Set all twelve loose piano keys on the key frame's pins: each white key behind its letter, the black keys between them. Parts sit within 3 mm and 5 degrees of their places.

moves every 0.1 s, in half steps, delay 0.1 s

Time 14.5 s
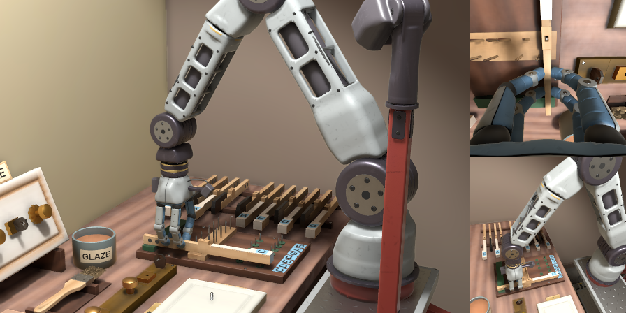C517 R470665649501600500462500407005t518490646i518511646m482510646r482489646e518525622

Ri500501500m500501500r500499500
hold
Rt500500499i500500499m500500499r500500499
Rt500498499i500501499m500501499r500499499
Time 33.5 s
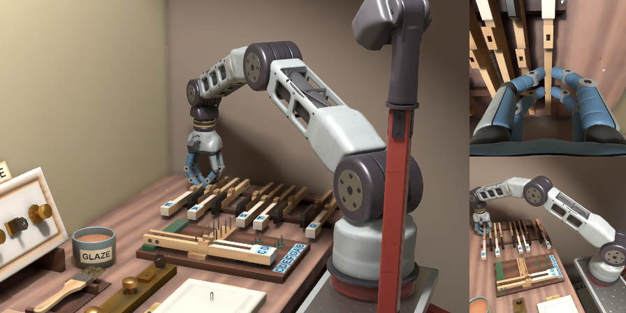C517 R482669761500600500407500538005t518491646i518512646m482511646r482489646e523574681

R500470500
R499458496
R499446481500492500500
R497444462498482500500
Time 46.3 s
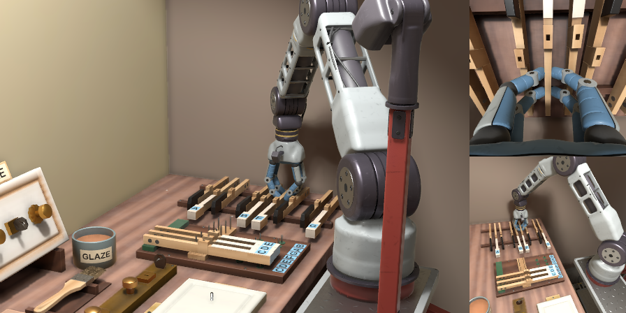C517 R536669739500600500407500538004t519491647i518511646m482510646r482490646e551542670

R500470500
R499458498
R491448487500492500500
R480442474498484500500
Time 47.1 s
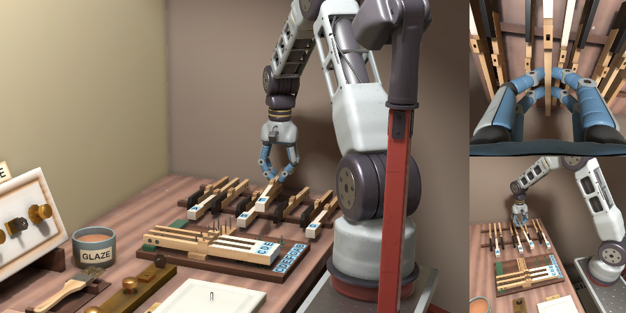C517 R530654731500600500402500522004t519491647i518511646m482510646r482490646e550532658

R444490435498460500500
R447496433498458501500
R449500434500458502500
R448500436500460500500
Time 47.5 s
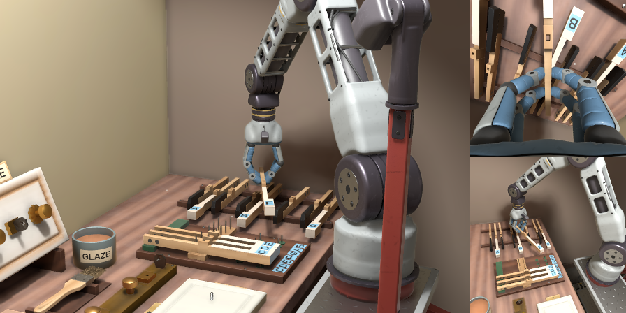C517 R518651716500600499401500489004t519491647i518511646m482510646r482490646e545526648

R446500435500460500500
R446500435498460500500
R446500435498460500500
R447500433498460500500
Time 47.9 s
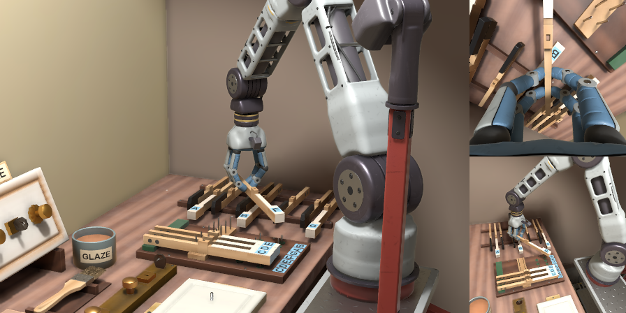C517 R507651702501600500408500461004t519491647i518511646m482510646r482490646e540523641

R447500433498458501500
R446498435500458502500
R446500435500460500500
R446500435500460500500
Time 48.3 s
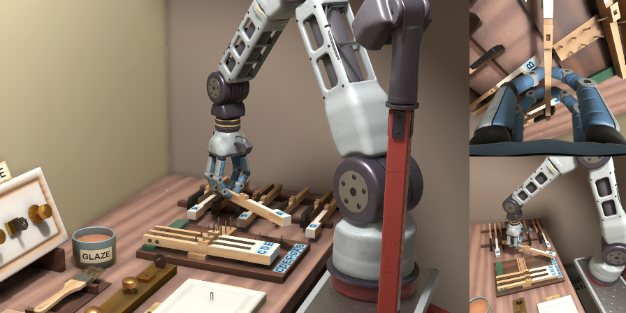C517 R495651689500600500423500436004t519491647i518511646m482510646r482490646e536522634

R448502436498460500500
R449502434498460500500
R448506436498460500500
R450508438500460502500
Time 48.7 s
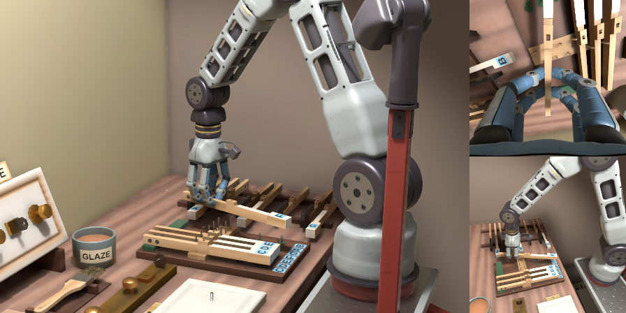C517 R485651675501600500444500417004t519491647i518511646m482510646r482490646e531521628

R457510448500468502500
R468510461500476500500
R483510479498486500500
R494508492
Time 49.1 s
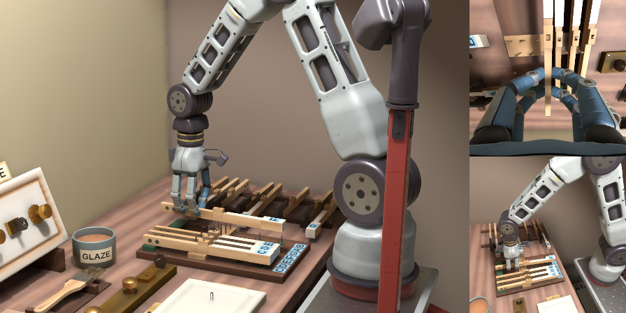C517 R477653666501600500461500408004t519491647i518511646m482510646r482490646e528522625

R500506500
R500504500
R500502500
hold
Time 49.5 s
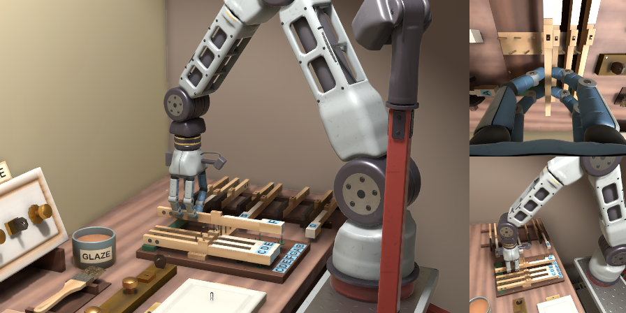C517 R476655665501600499464500407004t519491647i518511646m482510646r482490646e527522626

hold
R500502500r500523489
R500508500
R500510500500498498500
R500510500
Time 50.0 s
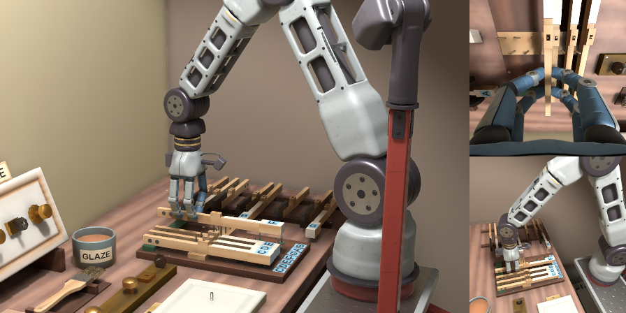C517 R476656665501600499464500407004t519491647i518511646m482510646r482489646e526523626

R500506500
R500508500
R500508500
R500512500
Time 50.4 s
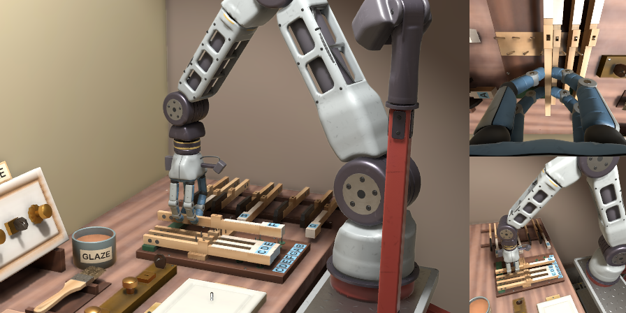C517 R476657665502600499464500407004t519491647i518511646m482510646r482489646e525523627

R500512498500500502500
R500512498
R502508500501500504500
R502508500503500505500
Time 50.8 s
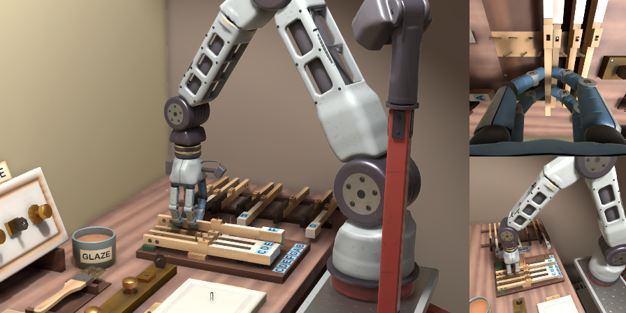C517 R476659665501600499464499407004t519491647i518511646m482510646r482489646e524524628

R502508500503500505500
R500508498
R500504500501500502500
R500500500
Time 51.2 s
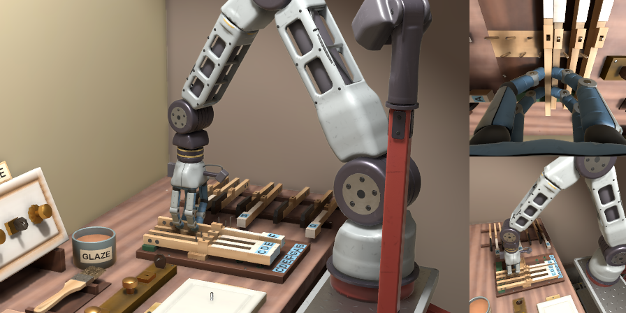C517 R476661665498600501464500407004t519491647i518511646m482510646r482489646e525524628

hold
Rt500515492i500477488m500479489r500520490
Rt500506497i500490496m500491496r500509496
Rt500499500i500500501m500500501r500500501
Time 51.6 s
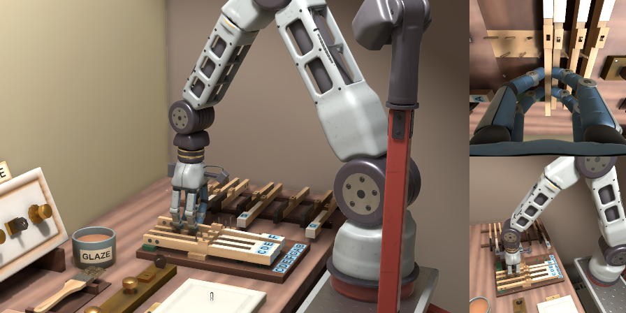C517 R476661665497600501464500407005t519490647i518511646m482510646r482489646e525524628

Ri500501500m500501500r500499500
hold
Rt500500499i500501499m500501499r500500499
Rt500498499i500502499m500502499r500498499
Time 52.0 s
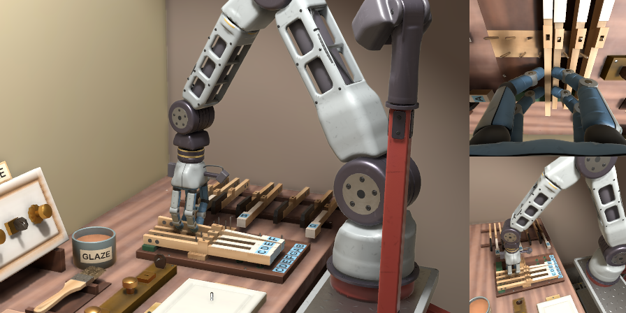C517 R476661665497600501464500407009t519488647i518513647m482512647r482487647e525524628

Rt500496500i500504500m500504500r500496500
Rm500503500
Ri500502500r500498500
Rt500499500
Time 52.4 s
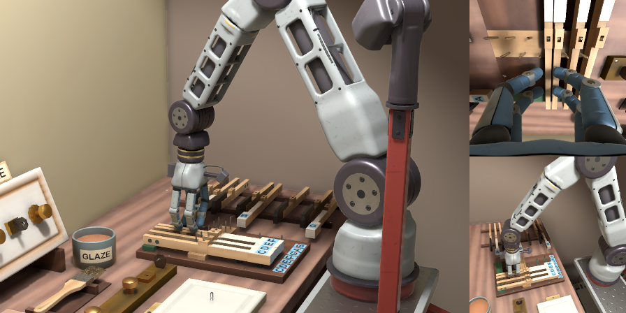C517 R476661665497600501464500407016t519484647i518516646m482516646r482484646e525524628

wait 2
R500492500t500501500i500498500m500499500r500501501
R502482500t500504499i500496499m500496499r500503499
R516472510500508500500t500501500i500500501m500499500r500500501
R533470523500518500500t500502499i500498499m500498499r500503499
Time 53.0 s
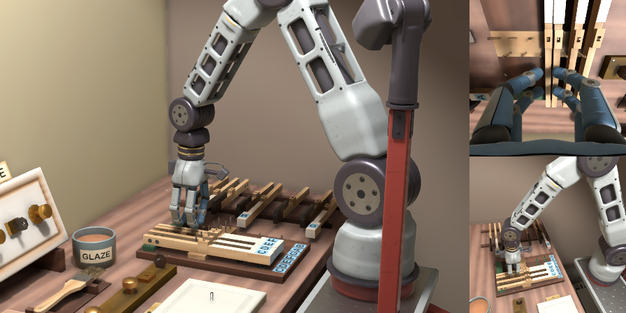C517 R477659665497600501464500407012t519486646i518514646m482514646r482485646e526523627

R555474536498528500500t500499501i500500501m500501501r500500501
R569480546498534500500t500499500
R578488552500538500500
R580496553500542498500
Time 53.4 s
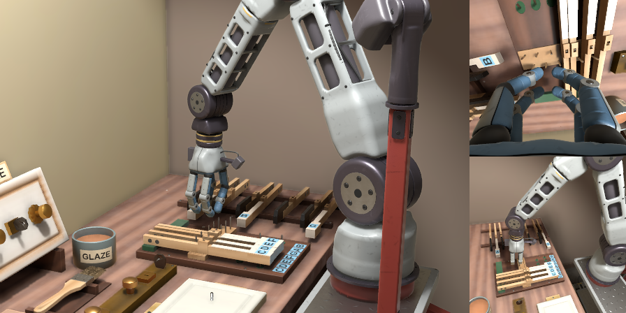C517 R491654674497600501443499418013t519486646i518514647m482515647r482485647e536520628

R581500555500542498500
R581500555500542498500
R582500553500540498500
R580500553499540498500
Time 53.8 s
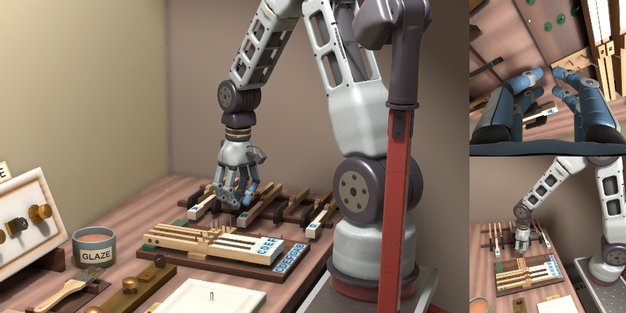C517 R505654684498600502424500435013t519485646i518514647m482515647r482485647e541519631

R581500555498542500500
R581500555500542500500
R582500553500542498500
R579500555500540498500
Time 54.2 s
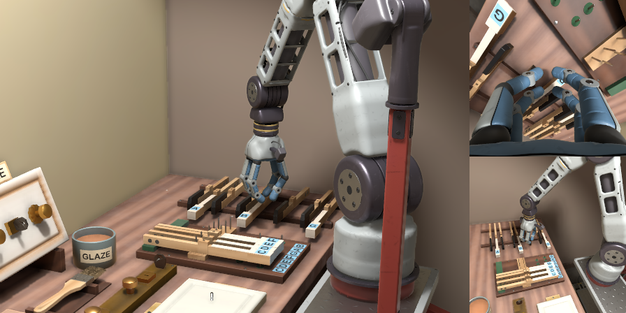C517 R524654697499600501407499464013t519485646i518514647m482515647r482485647e549520638

R581500555500540498500
R581500555500540498500
R581500555500542500500
R580502553498542500500
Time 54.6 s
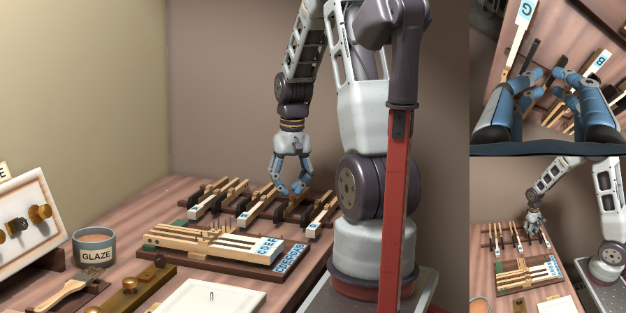C517 R538654707500600501401500488013t519485646i518514647m482515647r482485647e554521642

R581504555498542500500
R581508555500540498500
R579516555500540498500
R574524549500538498500
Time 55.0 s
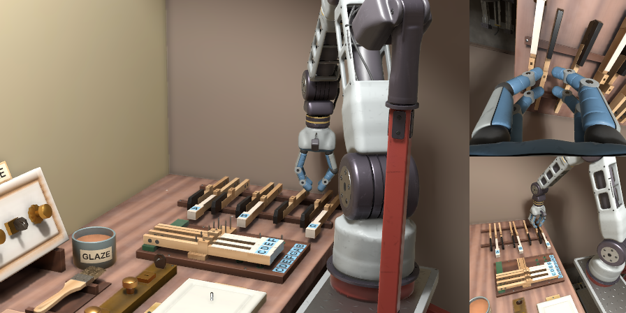C517 R555655718500600500401500517013t519485646i518514647m482515647r482485647e562524649

R562530542500532500500
R546528530500524500500
R524522518
R509514506
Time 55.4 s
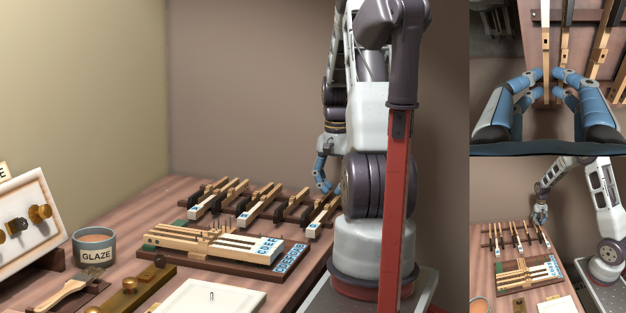C517 R567661725500600500407500537013t519485646i518514647m482515647r482485647e567530658

hold
R500504500
R500502500
R500502500500502500500
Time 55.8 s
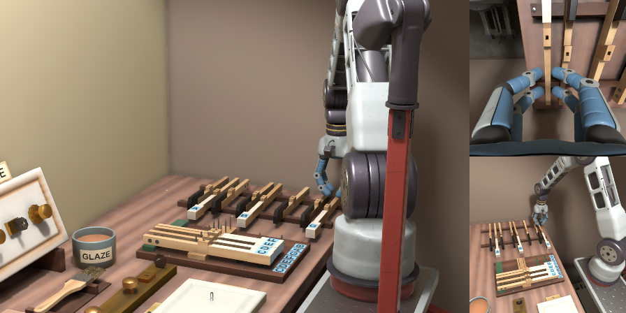C517 R567662726500600500407500537013t519485646i518514647m482515647r482485647e568531659

hold
hold
R500512500
R500522500
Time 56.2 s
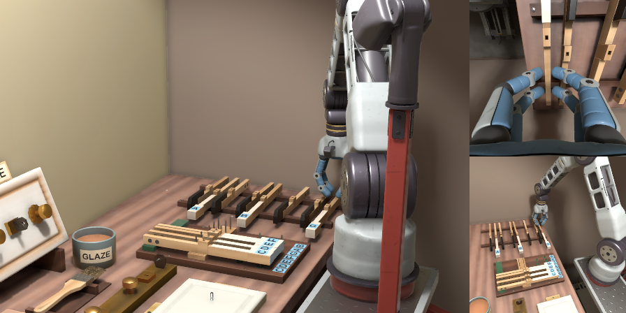C517 R567662726500600500408500538013t519485646i518514647m482515647r482485647e568531659

R500528500
R500524500
R500518500
R500512498
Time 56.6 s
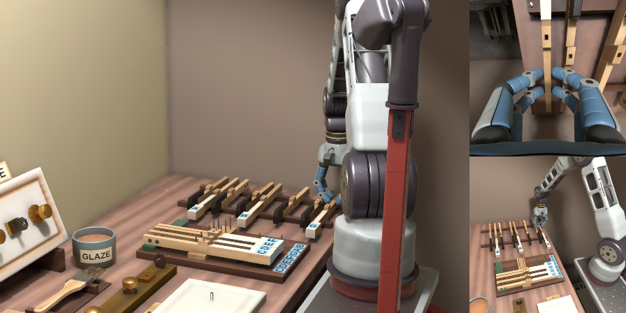C517 R567667726500600500408500538013t519485646i518514647m482515647r482485647e568533662

hold
R500504500
hold
hold
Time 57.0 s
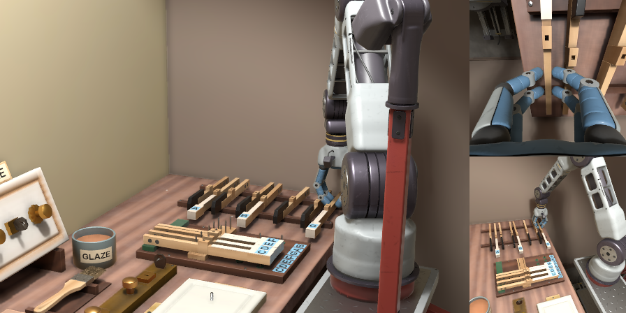C517 R567669726500600500408500538013t519485646i518514647m482515647r482485647e568534663

hold
Rt500503501i500496500m500496500r500504500
Rt500504501i500494500m500494500r500506500
Rt500505500
Rt500502499i500497499m500498499r500503499
Rt500508496i500488494m500488494r500512494
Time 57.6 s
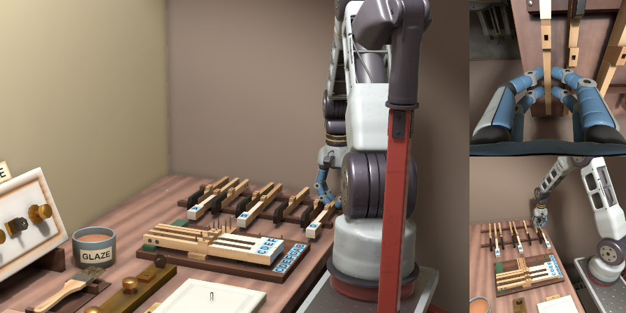C517 R567669726500600500408500538008t519488648i518512648m482512648r482488648e568534663

Rt500515493i500478489m500479489r500521489
Rt500519490i500473485m500473485r500527485
Rt500518491i500474486m500474486r500526486
R500496500
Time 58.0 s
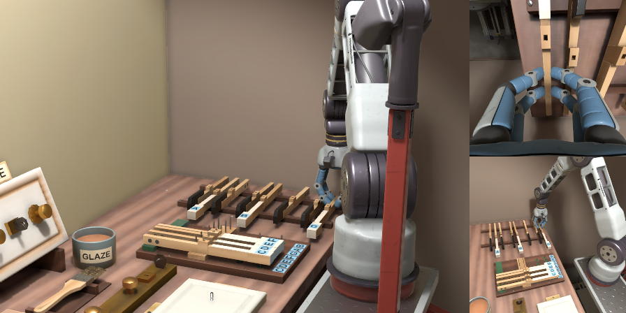C517 R567669726500600500408500538005t519489646i518511647m482511646r482489646e568534663

R500490500
R500478500r500525487
R500464500
R491452494500496500500
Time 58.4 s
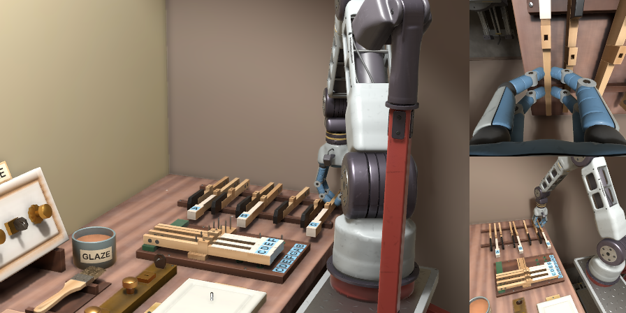C517 R567666726500600500408500538005t519489646i518511647m482511646r482489646e568532661

R477446486500488500500
R455448472500478500500
R439456462500470500500
R427468455498462500500
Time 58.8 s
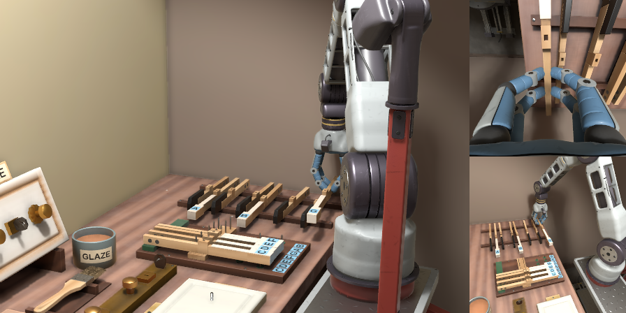C517 R563656723500600500405500531005t519489646i518511647m482511646r482489646e566527654

R423480452498460500500
R421488452500458502500
R421494452500458502500
R421498452498458500500
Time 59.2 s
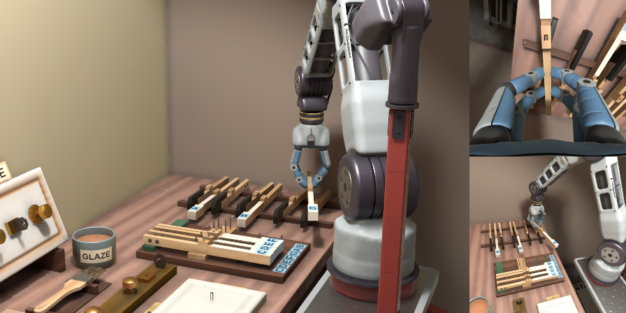C517 R545651712500600500400500500005t519489646i518511647m482511646r482489646e558522644

R419500451498460500500
R420500449500460502500
R421500452500460502500
R421500452500458500500
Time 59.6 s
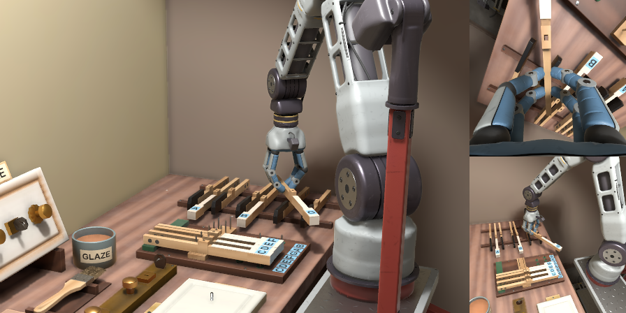C517 R531651703500600500403500475005t519489646i518511647m482511646r482489646e552521640

R421500452498458500500
R422500450498460501500
R421500452498460501500
R421498452500460502500
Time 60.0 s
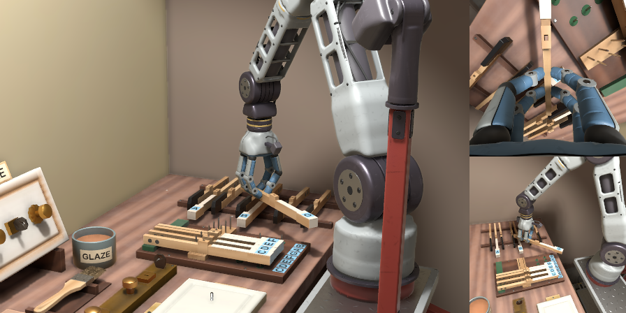C517 R513651692501600499416500445005t519489646i518511647m482511646r482489646e544520635

R421500452500458500500
R421500452500458500500
R421502453500458500500
R421504452498460501500
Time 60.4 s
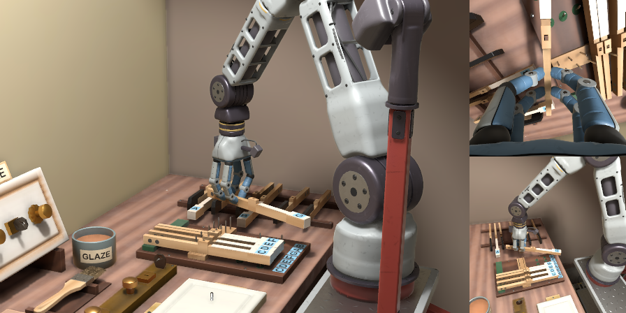C517 R497651682501600500436500423005t519489646i518511647m482511646r482489646e537520631

R423508452498460501500
R432510458500466500500
R446510468500472500500
R466510479500482500500
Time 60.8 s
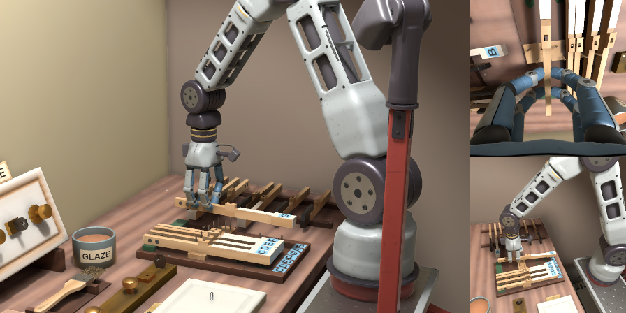C517 R482653673502600500458500409005t519489646i518511647m482511646r482489646e529522628

R484508492
R497508497500498502500
hold
R502502500
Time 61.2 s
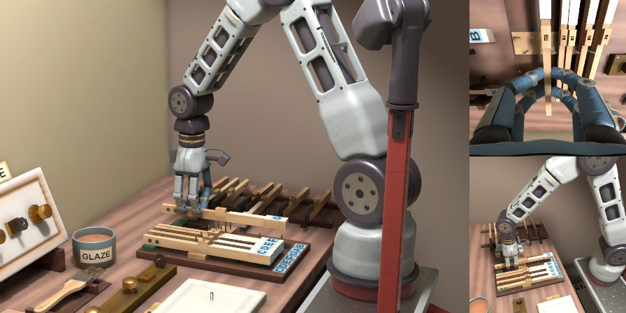C517 R479655671501600500464500407005t519489646i518511647m482511646r482489646e528523629

hold
hold
R500500500
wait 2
R500502500500502500500
R500504500500504500500
R500506500500504500500
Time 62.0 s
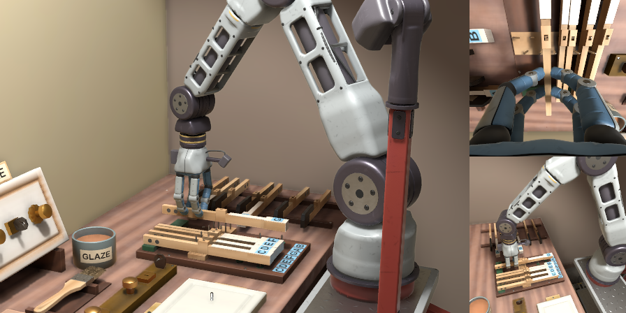C517 R479655671501600499464500407005t519489646i518511647m482511646r482489646e528523629

R500504500
R500506500
R500508500
R500512500
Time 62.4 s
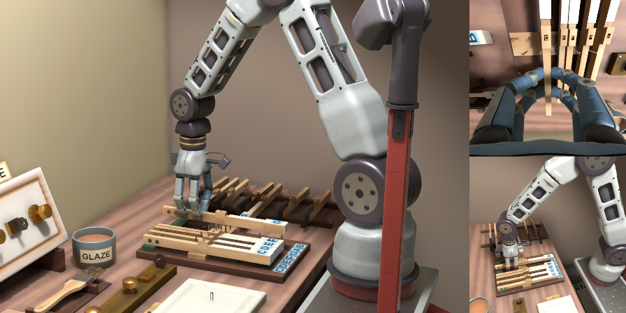C517 R479656671501600499462500408005t519489646i518511647m482511646r482489646e527523629

R500512500
R500512500
R500512498
R502512499501500502500
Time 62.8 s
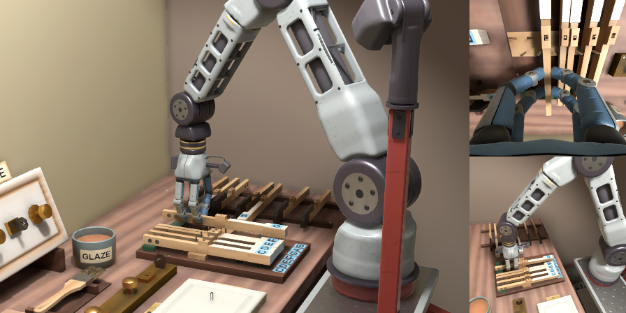C517 R479659671500600499462500408005t519489646i518511647m482511646r482489646e526524630

R502512500
R502510500
R500512500500500502500
R500510500501500502500
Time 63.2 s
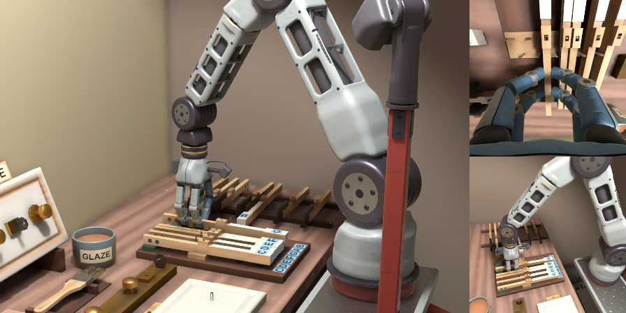C517 R479661671499600500462500408005t519489646i518511647m482511646r482489646e525525631

hold
Ri500474485m500475487
hold
hold
Rt500511495i500483492m500485493r500516493
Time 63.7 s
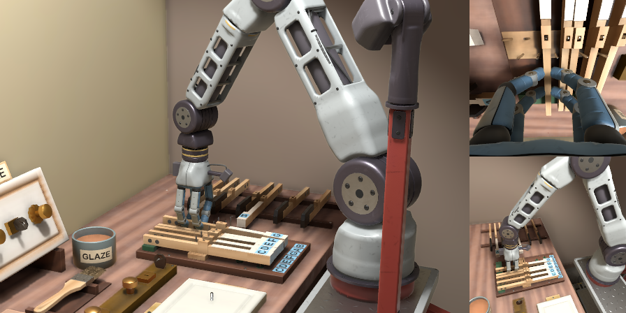C517 R479663671498600501462500408005t519489646i518511646m482511646r482489646e525525632

Rt500502499i500497499m500497499r500503499
Rt500499500i500501500m500501500r500499500
hold
Rt500499500
Ri500500499m500501500r500499500
Rt500497500i500502500m500503500r500497500
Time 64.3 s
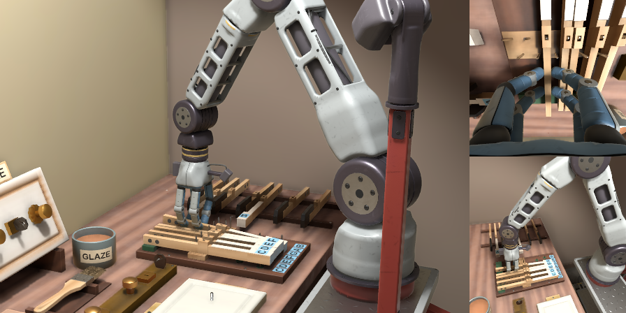C517 R479662671498600501462500408010t519487647i518513647m482513647r482487647e525525632

Ri500503499r500497499
Ri500502500
Ri500502500r500499500
hold
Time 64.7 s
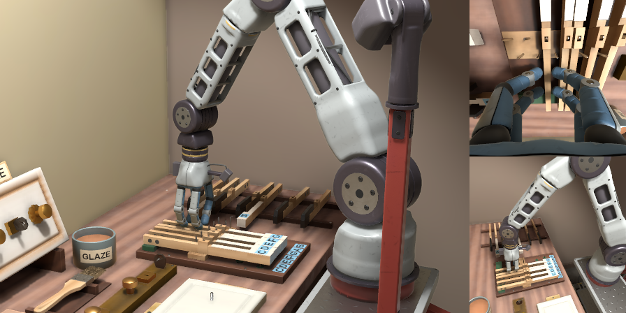C517 R479662671498600501462500408015t519484647i518515646m482515647r482484646e525525632

hold
R500490500t500501500i500499500m500499500r500501500
R501478502500502500500t500504498i500495498m500495498r500505498
R503468513500508500500t500501500i500499500m500499500r500501500
R507464531500516500500
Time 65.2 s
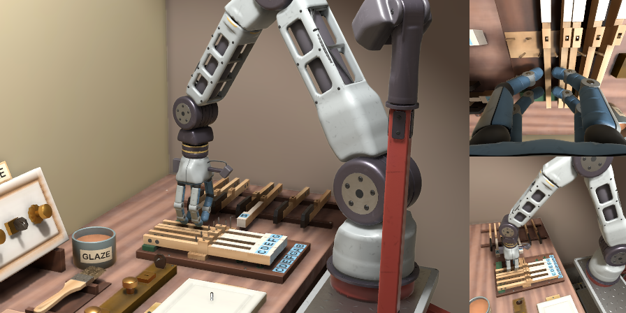C517 R479660672498600501461500408011t519486646i518513646m482513646r482486646e526524631

R510468550500526500500
R515474564500534500500
R515488572498540500500
R517496574498540500500
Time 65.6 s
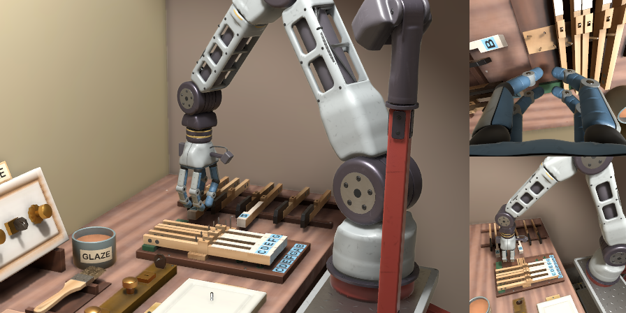C517 R482653684498600501441500419013t519485647i518514646m482514647r482486646e530524634

R517502574500540500500
R517498574500540500500
R516500576500542498500
R516500576500540498500
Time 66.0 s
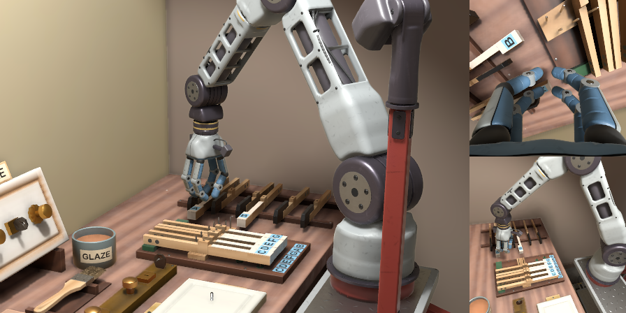C517 R485653697499600500423499437013t519485647i518514646m482514647r482486646e530527640

R517500574500540500500
R517500574500540500500
R517500574500540500500
R517500574500540500500
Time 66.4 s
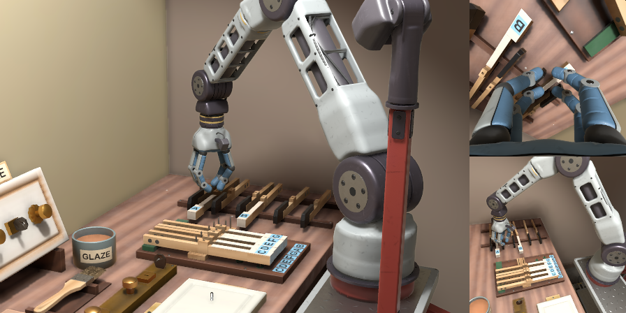C517 R489653715499600500407499464013t519485647i518514646m482514647r482486646e531533651

R517500574500540500500
R515500574500540498500
R517500574500540498500
R516500576502542500500
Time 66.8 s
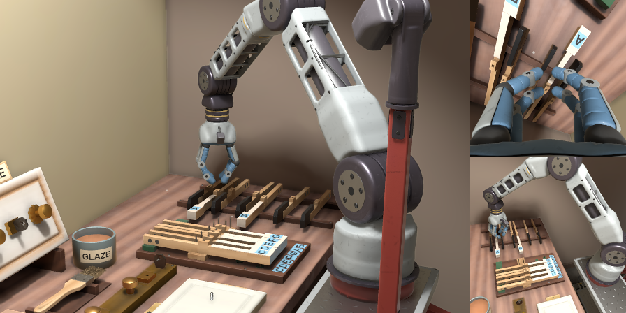C517 R492653728500600500401500489013t519485647i518514646m482514647r482486646e531538657

R516504576502542500500
R515510574500540500500
R515520572500538500500
R516526570500536500500
